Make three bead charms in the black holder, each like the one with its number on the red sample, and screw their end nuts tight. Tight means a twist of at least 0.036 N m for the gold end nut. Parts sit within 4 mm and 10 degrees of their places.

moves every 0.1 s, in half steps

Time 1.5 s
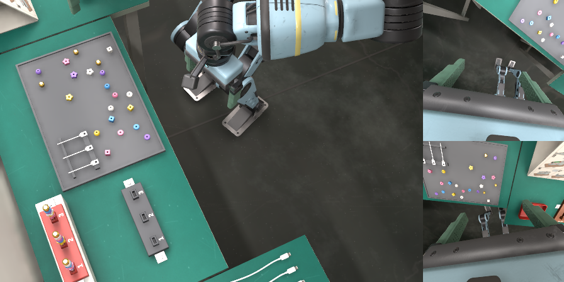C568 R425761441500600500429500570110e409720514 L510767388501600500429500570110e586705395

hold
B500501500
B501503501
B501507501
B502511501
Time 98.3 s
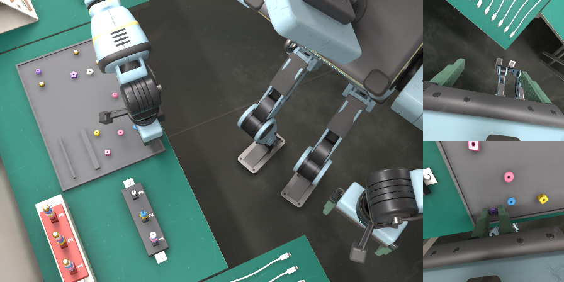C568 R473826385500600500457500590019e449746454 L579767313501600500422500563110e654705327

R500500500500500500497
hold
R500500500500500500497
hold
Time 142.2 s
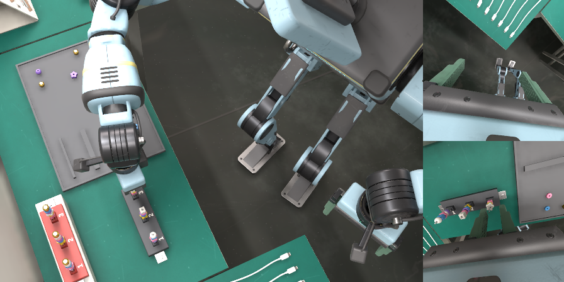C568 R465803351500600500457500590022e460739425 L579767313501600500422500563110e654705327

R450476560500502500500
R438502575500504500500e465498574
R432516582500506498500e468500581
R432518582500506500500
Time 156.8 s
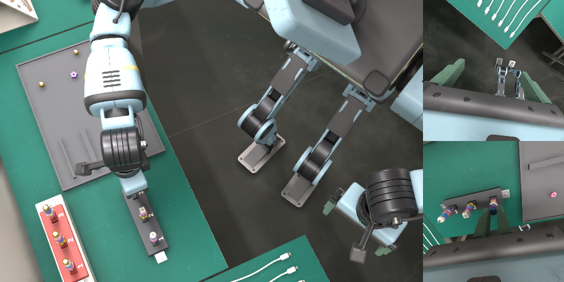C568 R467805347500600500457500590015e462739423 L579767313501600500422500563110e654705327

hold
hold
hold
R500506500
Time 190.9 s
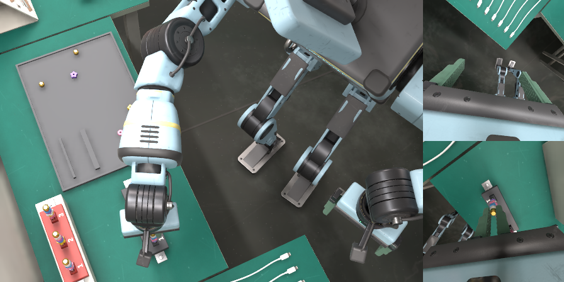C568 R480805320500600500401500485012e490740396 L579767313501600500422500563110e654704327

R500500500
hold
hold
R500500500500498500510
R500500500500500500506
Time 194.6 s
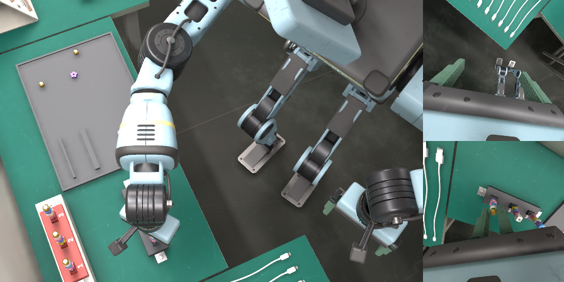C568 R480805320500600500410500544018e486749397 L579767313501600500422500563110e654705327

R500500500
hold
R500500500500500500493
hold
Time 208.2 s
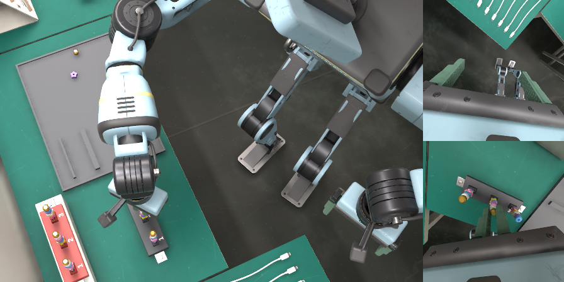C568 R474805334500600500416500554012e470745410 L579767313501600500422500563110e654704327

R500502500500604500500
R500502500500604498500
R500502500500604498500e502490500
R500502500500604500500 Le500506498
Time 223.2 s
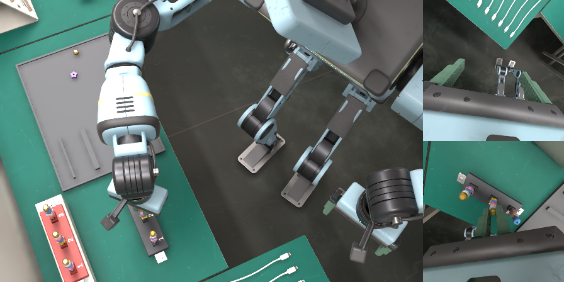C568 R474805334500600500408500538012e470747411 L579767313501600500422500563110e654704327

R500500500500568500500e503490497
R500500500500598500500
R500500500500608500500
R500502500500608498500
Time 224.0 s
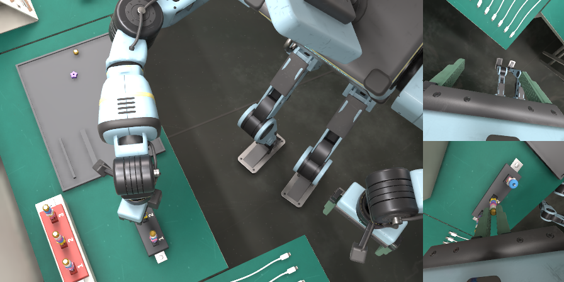C568 R474805334500600500527500596012e471743410 L579767313501600500422500563110e654704327

R500500500500610500500
R500500500498608500500
R500500500498608500500e502488499
R500500500500608500500
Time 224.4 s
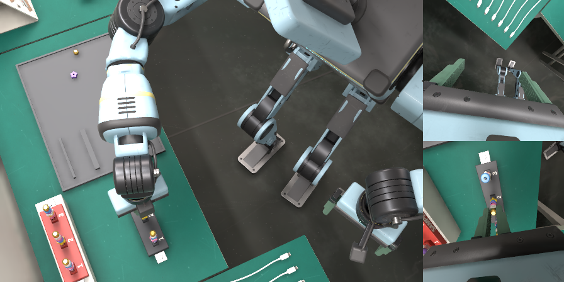C568 R474805334500600500594500535012e471741410 L579767313501600500422500563110e654705327

R500500500500608500500
R498500500500610500500
R498500500500610500500
R500500500500608500500e506484499
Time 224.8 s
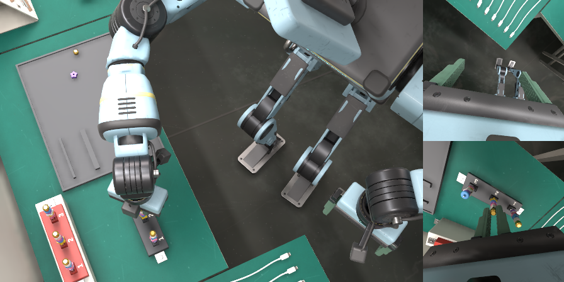C568 R474805334500600500589500454012e472740410 L579767313501600500422500563110e654705327

R500500500500608500500
R500500500500608500500
R500500500500608500500
R500500500500608500500
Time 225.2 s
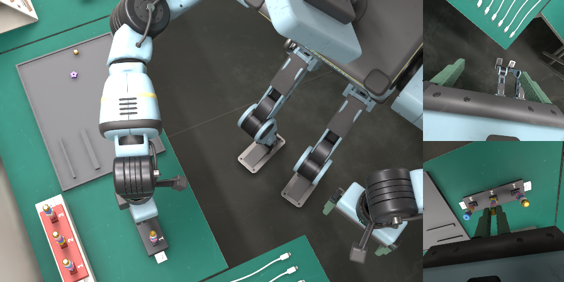C568 R474805334500600500527500404012e473737409 L579767313501600500422500563110e654704327

R500500500500610500500e512482495
R500500500500610500500
R500500500500608500500
R500500500498608500500
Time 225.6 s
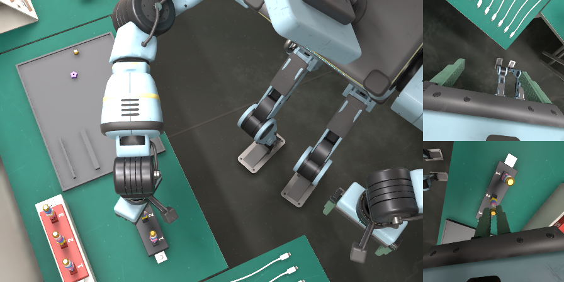C568 R474805334500600500447500415012e475733409 L579767313501600500422500563110e654705327

R500500500498608500500
R500500500500602500500
R498500500500592500500
R498500500500566500500
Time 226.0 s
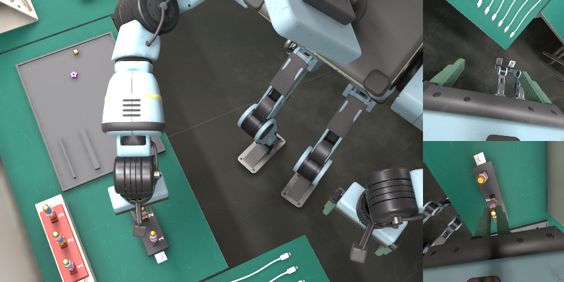C568 R474805334500600500404500472012e477731408 L579767313501600500422500563110e654705327

R498500500500530500500
hold
R500500500
hold
R500500500500500500510
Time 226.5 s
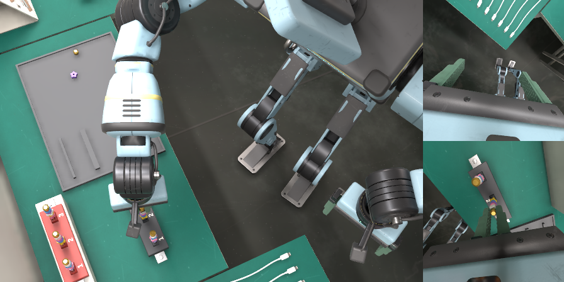C568 R474805334500600500402500479012e478730408 L579767313501600500422500563110e654705327

R500500500500500500505
hold
hold
R500500500500474500500
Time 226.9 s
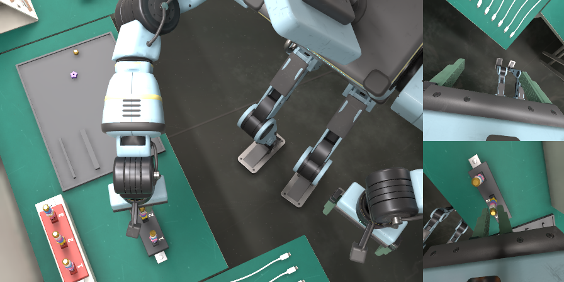C568 R474805334500600500402500479017e478730408 L579767313501600500422500563110e654705327

R500500500500430500500
R500500500500402500500
R500500500500394500500
R500500500500392500500e495506503
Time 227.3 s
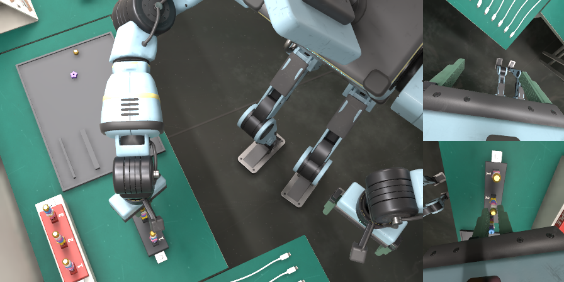C568 R474805334500600500435500424017e475733409 L579767313501600500422500563110e654705327

R500502500500390500500
R500500498500390502500
R500500500500392502500
R500500500500392500500
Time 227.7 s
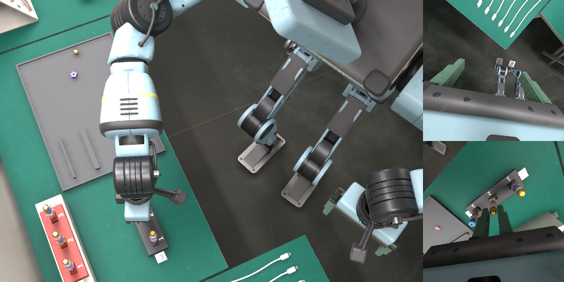C568 R474805334500600500513500401017e474735409 L579767313501600500422500563110e654705327

R500500500500390500500
R500500500500390500500
R500500502500392502500
R500500500500392502500
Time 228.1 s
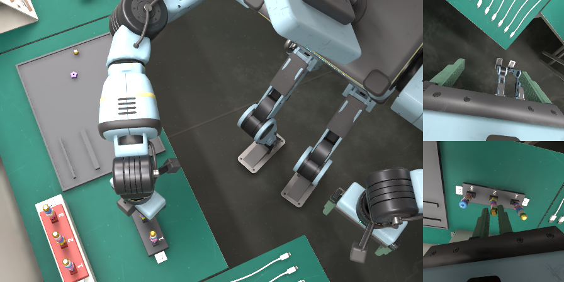C568 R473805334500600500582500443017e472739410 L579767313501600500422500563110e654705327

R500500500502392500500
R500502500500392500500e498504501
R500500498500390500500
R500500500500390500500
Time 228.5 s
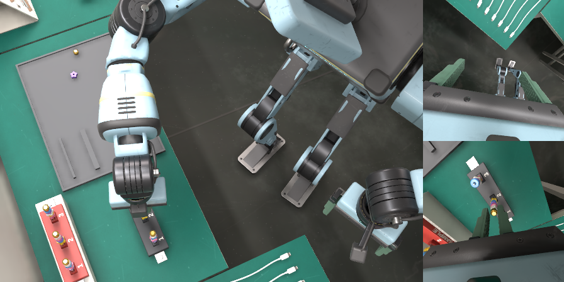C568 R473805334500600500598500522017e472740410 L579767313501600500422500563110e654704327

R502502500500392500500
R500500500500392500500
R500500500500392500500
R500500500500390500500
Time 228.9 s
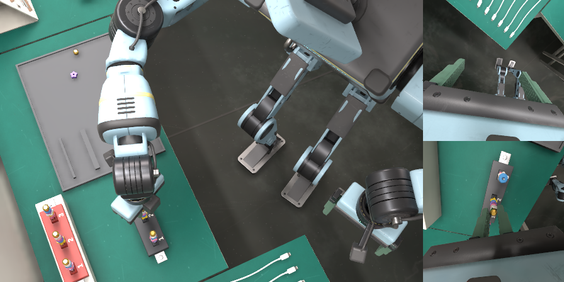C568 R474805334500600500550500587017e471743410 L579767313501600500422500563110e654704327

R500500500500390502500
R500500500500392502500
R500500500500392500500e498500500
R500500500500392500500
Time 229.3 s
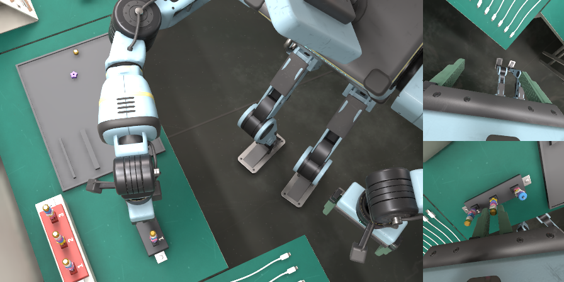C568 R474805334500600500479500598017e470745410 L579767313501600500422500563110e654705327

R500498500500390500500
R500498500500396500500
R500502500501408502500
R500502500500436500500
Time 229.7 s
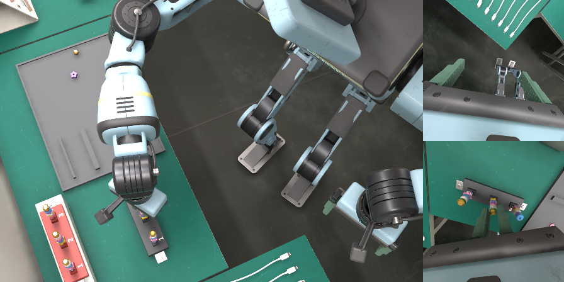C568 R474805334500600500411500546017e470746411 L579767313500600500422500563110e654705327

R500500500500470500500
hold
hold
R500500500500502500493
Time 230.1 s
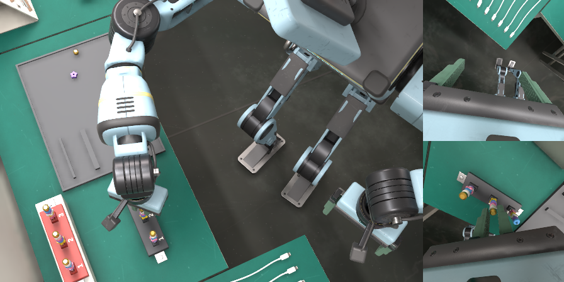C568 R474805334500600500406500534017e470747411 L579767313501600500422500563110e654705327

hold
R500500500500500500495
hold
hold
hold
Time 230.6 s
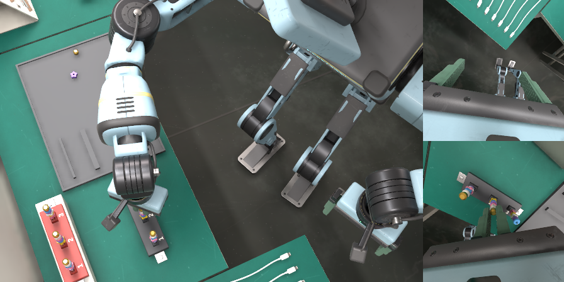C568 R474805334500600500406500534012e470747411 L579767313501600500422500563110e654705327

R500500500500526500500
R500500500500570500500
R500500500500598500500e502492499
R500502500500606500500
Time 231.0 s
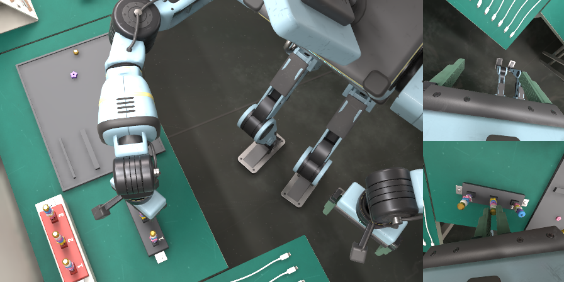C568 R474805334500600500430500572012e470746410 L579767313501600500422500563110e654705327

R500502500500608500500
R500500500500608498500e502492500
R500500500498608500500
R500500500500610500500
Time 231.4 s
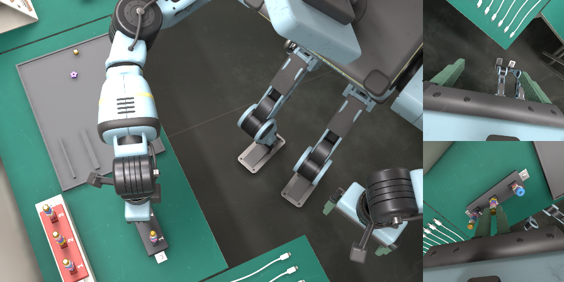C568 R474805334500600500505500600012e470744410 L579767313501600500422500563110e654705327

R500500500500610500500
R500500500500608500500e504488501
R500500500498608500500
R500500500498608500500
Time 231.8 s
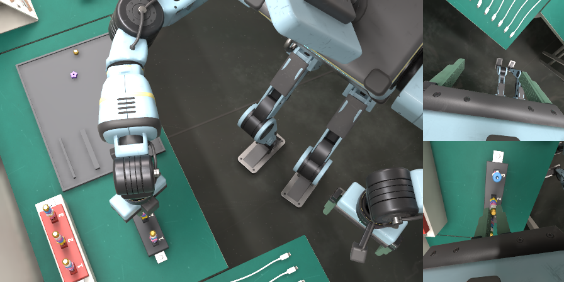C568 R474805334500600500571500571012e471742410 L579767313501600500422500563110e654704327

R498502500500608500500
R498500500500610500500
R500500500500610500500e507484496
R500500500500608500500
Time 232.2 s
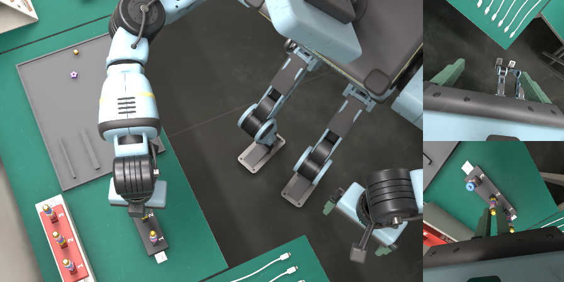C568 R474805334500600500600500495012e472740410 L579767313501600500422500563110e654704327

R500500500500608500500
R500500500500608500500
R500500500500608500500
R500500500500608500500
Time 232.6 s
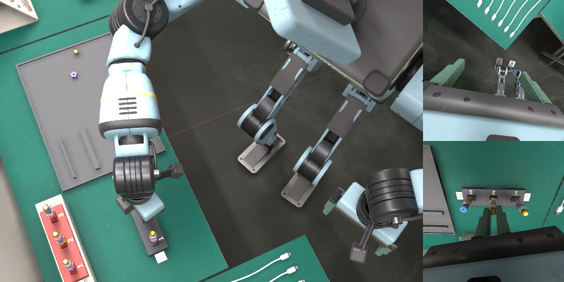C568 R474805334500600500556500417012e473738410 L579767313501600500422500563110e654705327

R500500500500608500500e510484494
R500500500500610500500
R500500500500610500500
R500500500500608500500
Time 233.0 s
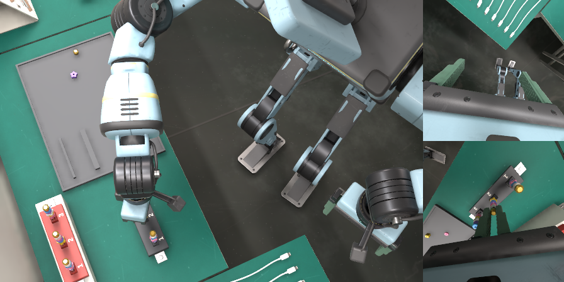C568 R474805334500600500486500401012e475735409 L579767313501600500422500563110e654705327

R500500500498608500500
R500500500498608500500
R498500500500602498500
R498500500500592498500e514484495
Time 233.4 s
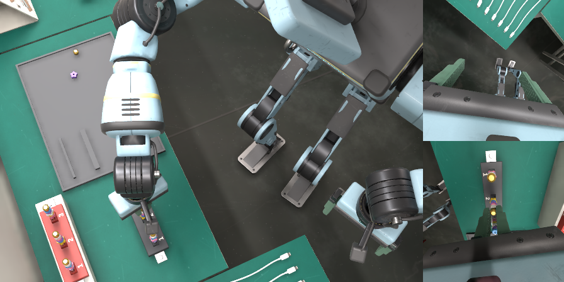C568 R474806334500600500413500450012e476732408 L579767313501600500422500563110e654705327

R500500500500566500500
R500500500500530502500
hold
hold
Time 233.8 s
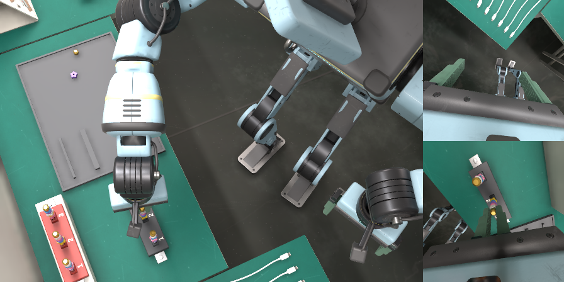C568 R474806334500600500402500478012e478730408 L579767313501600500422500563110e654704327

R500500500500498500510
R500500500500500500506
R500500500500500500500
hold
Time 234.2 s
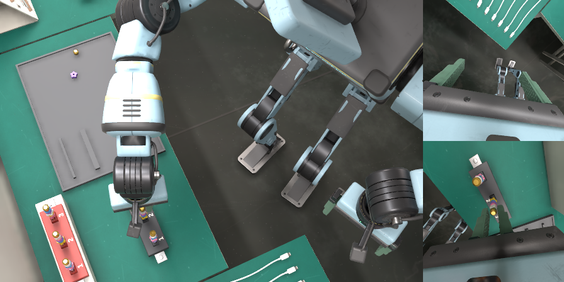C568 R474806334500600500402500478018e478730408 L579767313501600500422500563110e654704327

R500500500500492500500
R500500500500454500500
R500500500500414500500
R500500500500396500500
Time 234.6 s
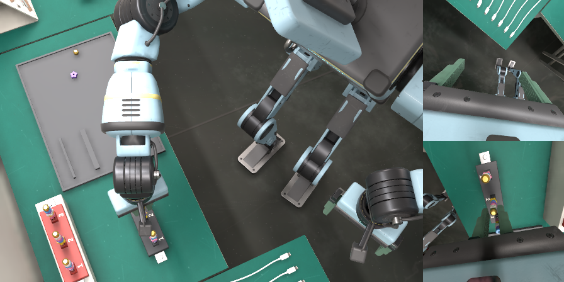C568 R474805334500600500416500446018e476732408 L579767313501600500422500563110e654704327

R500500500500392500500
R500500500500390500500
R500502500500390502500
R500500498500392502500
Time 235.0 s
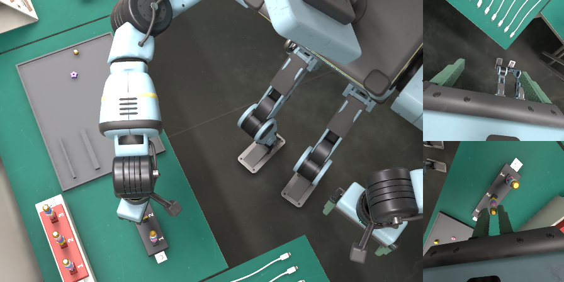C568 R473805334500600500483500401018e474735409 L579767313501600500422500563110e654704327

R502500500502392500500
R500500500500392500500
R500502500500392500500e495508505
R500500500500392500500
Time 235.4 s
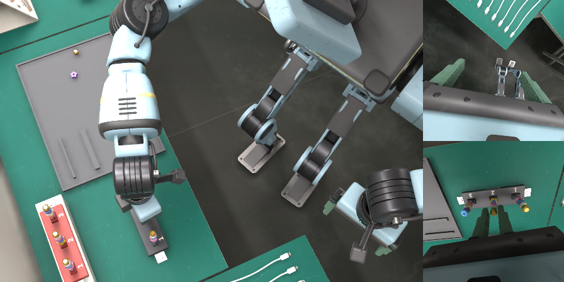C568 R474806334500600500561500421018e473738410 L579767313501600500422500563110e654704327

R500498500500390502500
R500502500500390500500
R500502500500392500500
R500500500500392500500
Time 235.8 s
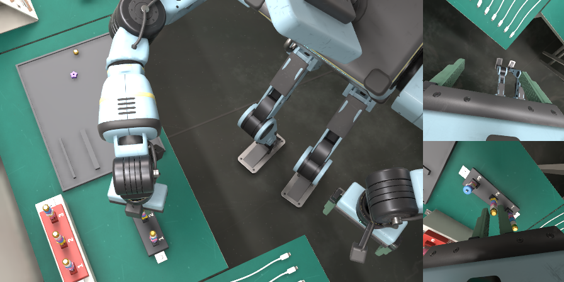C568 R474806334500600500600500492018e471741410 L579767313501600500422500563110e654704327

R502500500500392500500
R500500500500392500500e500502500
R498500500500390502500
R500498500500390502500
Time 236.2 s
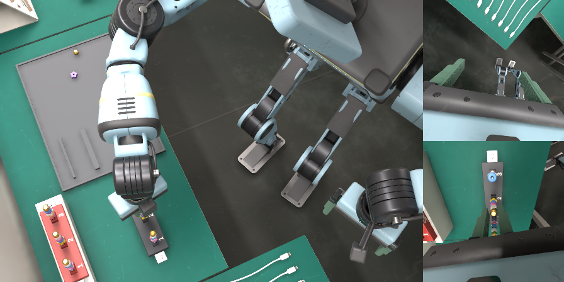C568 R474805334500600500573500568018e471742410 L579767313501600500422500563110e654704327

R500500500500392500500
R500500500500392500500
R500502500500392500500
R500500500500392500500
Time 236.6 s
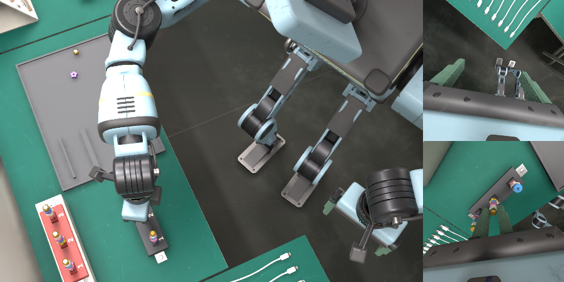C568 R474806334500600500499500600018e470744411 L579767313501600500422500563110e654704327

R500500500500392500500
R500500500502390500500
R500500500500392502500e500498498
R500500500500404502500
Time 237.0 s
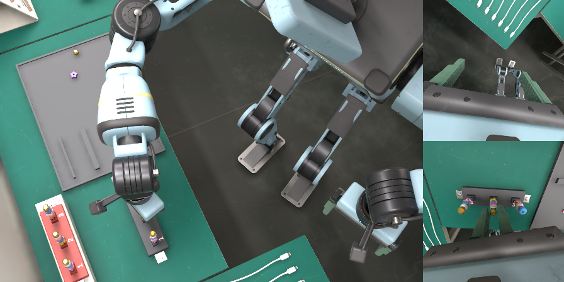C568 R474806334500600500426500567018e470746411 L579767313501600500422500563110e654704327

R500500500500420500500
R500502500500452500500
R500500500500484500500
hold
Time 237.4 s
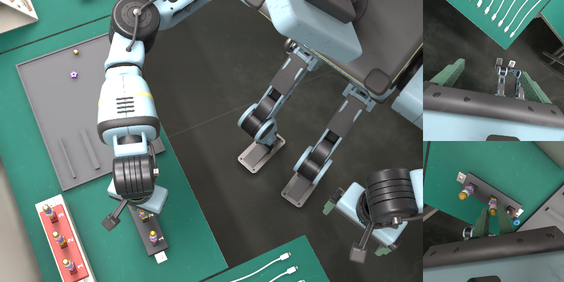C568 R473806334500600500406500534018e470746411 L579767313501600500422500563110e654704327

R500500498500500500493
hold
R500500500500500500495
hold
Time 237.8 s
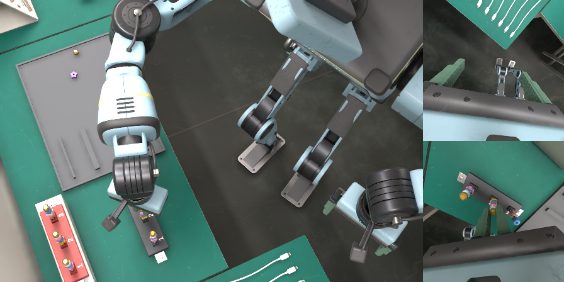C568 R474805334500600500406500534012e470746410 L579767313501600500422500563110e654704327

R500500500500508500495
R500500500500546500500
R502500500500588500500
R502500500500606500500
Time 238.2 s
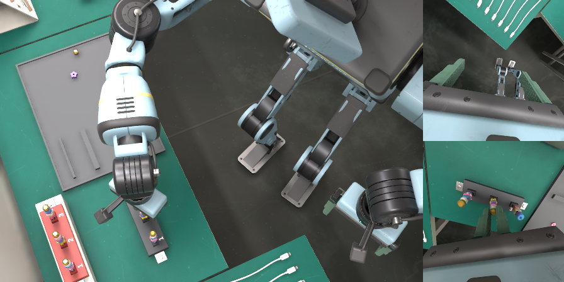C568 R474805334500600500423500564012e470746410 L579767313501600500422500563110e654704327

R500500500500608498500
R500500500500608498500
R500500500500608500500e502488500
R500500500500608500500
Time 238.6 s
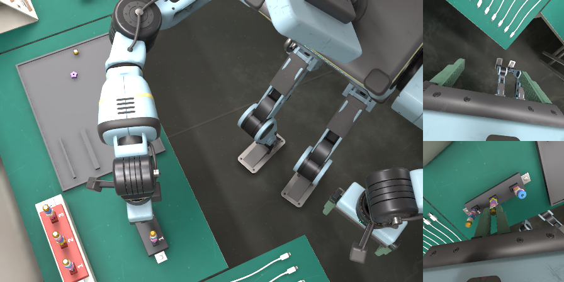C568 R474806334500600500495500600012e471744410 L579767313501600500422500563110e654704327

R500500500500608500500
R498500500500610500500
R498500500498610500500
R500500500498608500500e501486502
